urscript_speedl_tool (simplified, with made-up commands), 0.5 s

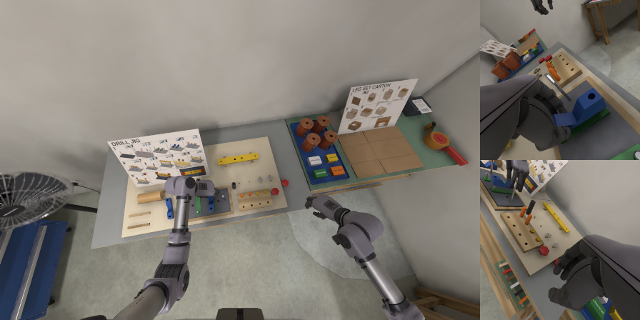R 319 740 91, 0 100 0, -57 0 82, 22, tips 15 29 124, 22 66 126, 5 65 125, -11 40 66, -27 38 60. L -154 843 171, 2 100 -3, -99 1 -16, 17, tips 14 -31 124, 22 -63 125, 5 -63 125, -12 -42 56, -28 -40 51. Base. Head 0 66. Camera 928, 0 91 41, 100 0 0

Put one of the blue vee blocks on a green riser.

right: speedl(in_tool([0.000, 0.000, 0.000, 0.00, 0.00, 0.00]), a=5)
right: rq_move(198)
right: set_thumb([0.000, 0.000, 0.000])
right: set_index([0.000, 0.000, 0.000])
right: set_middle([0.000, 0.000, 0.000])
right: set_ring([0.000, 0.000, 0.000])
right: set_little([0.000, 0.000, 0.000])
left: speedl(in_tool([0.000, 0.000, 0.009, 0.00, 0.01, 0.00]), a=5)
left: rq_move(247)
left: set_thumb([0.000, 0.000, 0.000])
left: set_index([0.000, 0.000, 0.000])
left: set_middle([0.000, 0.000, 0.000])
left: set_ring([0.000, 0.000, 0.000])
left: set_little([0.000, 0.000, 0.000])
set_base([0.000, 0.000, 0.000])
set_head([0.00, 0.00])
